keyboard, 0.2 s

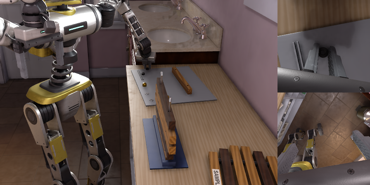R -267 341 820, 0 100 0, -62 0 -78, 110. L 58 734 1782, 11 87 49, 97 0 -23, 19. Base. Camera 778, 0 46 89, 100 -1 0

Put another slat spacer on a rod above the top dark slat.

L> d6 r36 s11 e3 x6
